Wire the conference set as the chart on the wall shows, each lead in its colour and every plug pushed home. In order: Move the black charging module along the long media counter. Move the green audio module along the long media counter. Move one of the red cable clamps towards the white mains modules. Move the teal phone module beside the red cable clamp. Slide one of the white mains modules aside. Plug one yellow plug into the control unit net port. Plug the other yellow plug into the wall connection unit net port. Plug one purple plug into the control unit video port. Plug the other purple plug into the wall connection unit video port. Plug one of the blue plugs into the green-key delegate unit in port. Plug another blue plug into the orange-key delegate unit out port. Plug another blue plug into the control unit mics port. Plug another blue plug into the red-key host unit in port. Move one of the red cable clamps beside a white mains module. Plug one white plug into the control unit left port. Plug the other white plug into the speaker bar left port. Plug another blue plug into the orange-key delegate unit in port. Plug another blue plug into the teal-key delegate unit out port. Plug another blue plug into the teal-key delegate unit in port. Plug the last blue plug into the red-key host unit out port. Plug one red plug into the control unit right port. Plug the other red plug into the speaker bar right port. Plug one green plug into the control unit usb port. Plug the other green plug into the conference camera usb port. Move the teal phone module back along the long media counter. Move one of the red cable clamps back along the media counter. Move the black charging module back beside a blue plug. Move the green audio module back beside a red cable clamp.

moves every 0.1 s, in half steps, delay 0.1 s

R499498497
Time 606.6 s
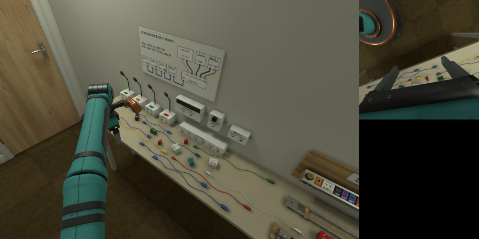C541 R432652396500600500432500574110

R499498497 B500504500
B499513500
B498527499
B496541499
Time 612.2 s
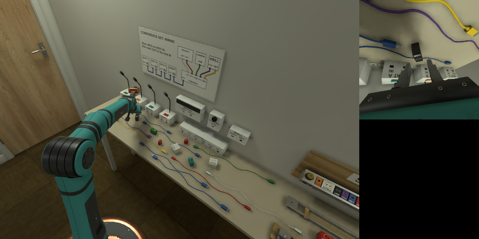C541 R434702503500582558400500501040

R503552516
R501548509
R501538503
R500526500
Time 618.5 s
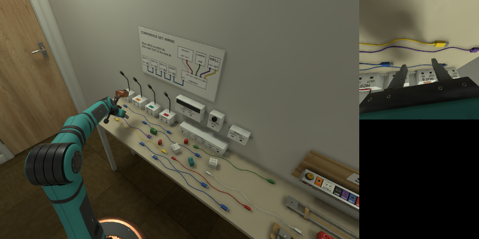C541 R416702490519582555406500533063

R646498432499522497500
R646498432499522497500
R646498432501524498500
R646496432501524498500
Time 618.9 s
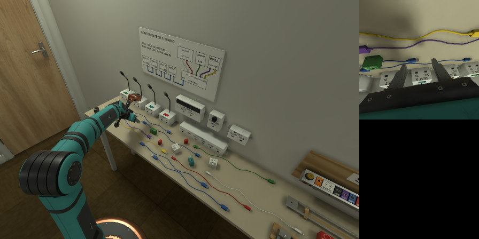C541 R438702480525582552410500543063

R641496434501522498500
R629496439501520498500
R607496448498516499500
R577496462498512499500
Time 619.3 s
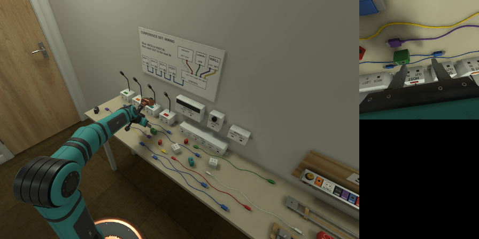C541 R459702471530582549415500553063

R550496474498508499500
R530498485
R518498491501504498500
hold
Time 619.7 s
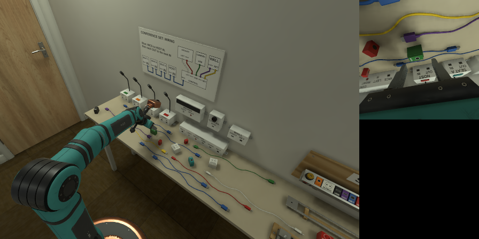C541 R468702467532582547418500557063

R506496496
hold
hold
hold
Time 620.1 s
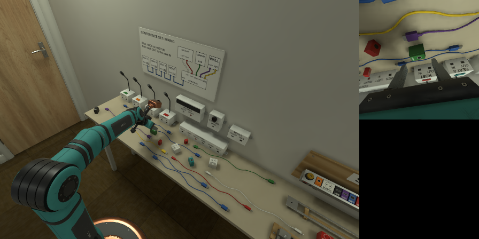C541 R469702467533582547418501558063

hold
R503512503500496500500
R508528507500494500500
R511546510501492503500
R510552507
R507548504
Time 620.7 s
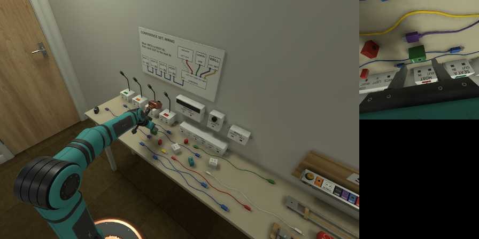C541 R470705468532582547417500556063

R502538501500498500500
R501526498
R501514498
hold
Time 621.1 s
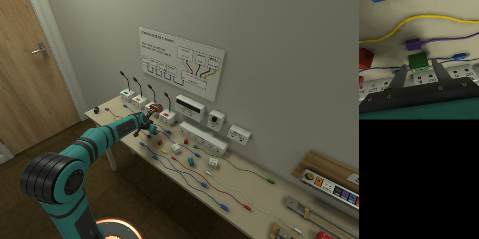C541 R470712469531582548416500554063

hold
hold
R499498497500500500460
R499498497500500500460
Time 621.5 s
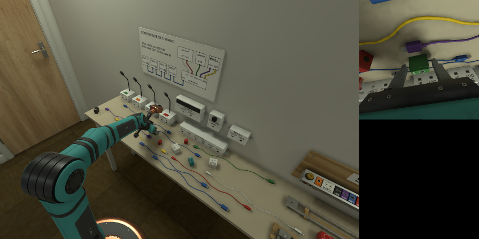C541 R471713469531582548416500554063

R499498497500500500460
R501498498500500500490
R499488497500500500490
R499472496502500501490
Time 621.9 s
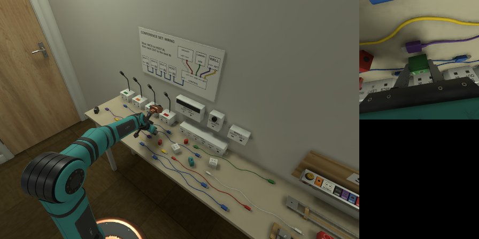C541 R470713469531582548416500554044

R489450496
R472428497
R444430516
R416450546500502500500
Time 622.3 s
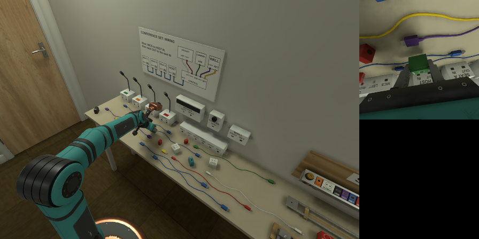C541 R467705469531582549416499554044

R394474575
R382490592
R376496597
R376494599
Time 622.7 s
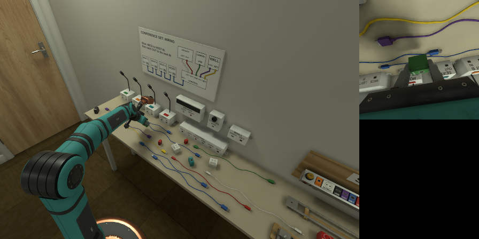C541 R453702479532582548417500555044

R376496599
R376498599500502500500
R376498599
R376496599
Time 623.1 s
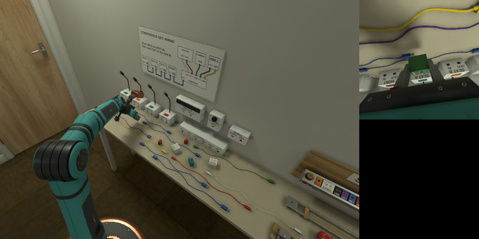C541 R434702494532582547417500556044

R376496599
R376496599
R375496600502500501500
R375496600
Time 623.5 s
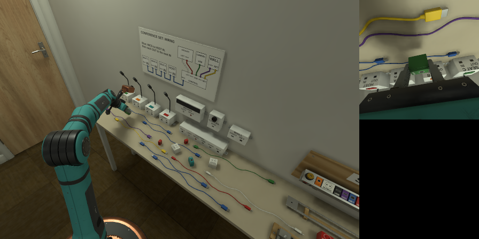C541 R416702510532582547417501556044

R375496600502502501500
R376498599
R376498599
R376498599
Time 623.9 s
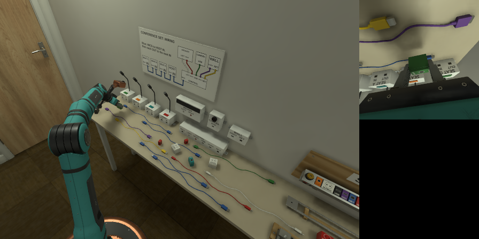C541 R397702525533582547418500557044

R376496599
R378498599
R397514591
R434542575502502501500
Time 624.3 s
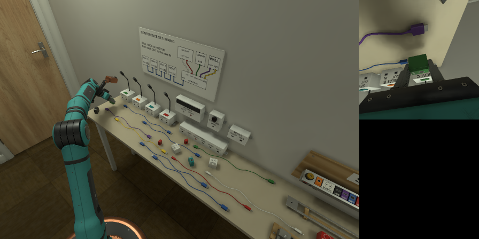C541 R378702541533582547418500557044

R469558551
R491554529
R499538510
R499522502
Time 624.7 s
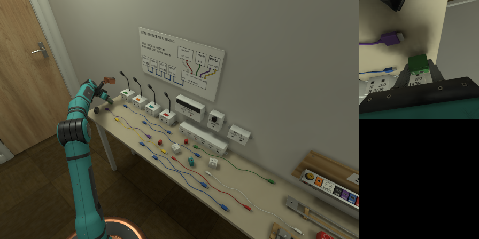C541 R372710549533582547418500558044

R499514497
R499510497
hold
hold
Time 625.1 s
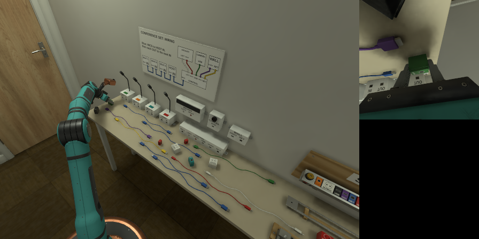C541 R372713549533582547418500558044

R501498498
hold
hold
R501496498500500500515
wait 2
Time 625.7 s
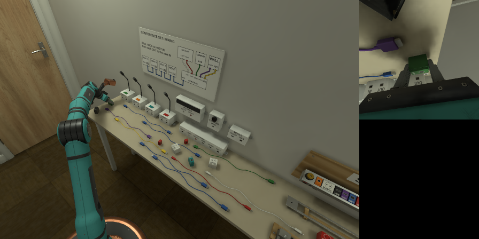C541 R372713549533582547418500558047

hold
R497486495
R497470491
R503448478
R518430457500498500500
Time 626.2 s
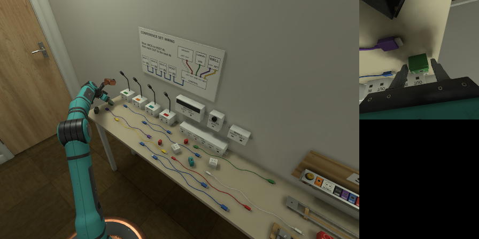C541 R372712549533582547418500558059

R545430433
R573448410
R596470397
R608488392500498500500
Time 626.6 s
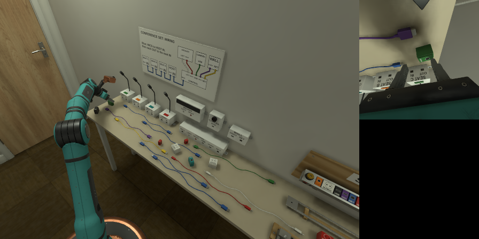C541 R377703541533582547418500557059

R615494390500498500475
R616496388
R617496386
R617496386
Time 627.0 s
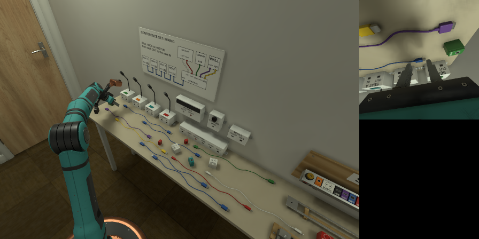C541 R393702525532582548417499556034

R617498386498498499500
R617498386
R617498386
R616496388
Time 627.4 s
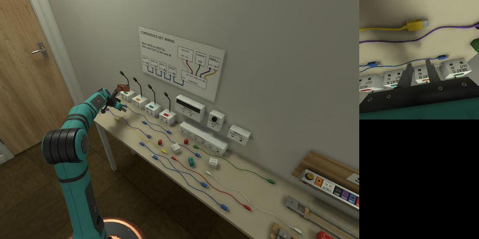C541 R411702509532582548417500555034

R616496388
R616496388500498500500
R617496386
R617496386
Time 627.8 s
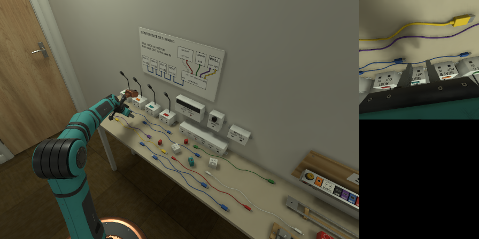C541 R429702492531582548416500555034

R617496386
R616498388
R616498388499498497500
R616498388
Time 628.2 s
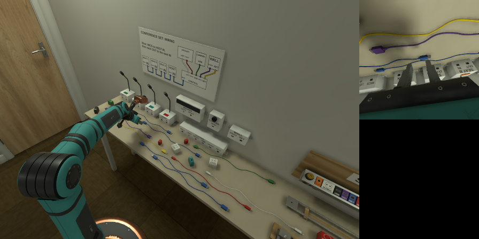C541 R447702475530582548416499554034

R616496388
R616496388
R613496391500500500500
R604498399
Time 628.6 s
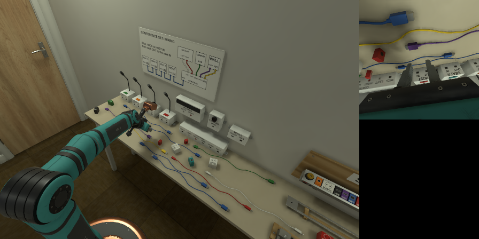C541 R465702459530582549415500553034

R586498416
R562498438
R540496460
R523496476
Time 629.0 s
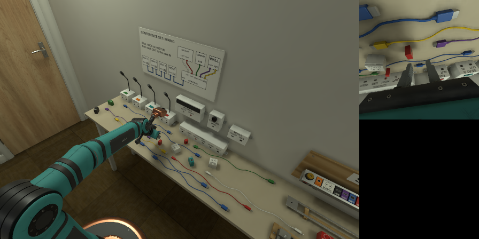C541 R479702446530582549415499553034

R513498485498498499500
R507498492
R504498495
hold
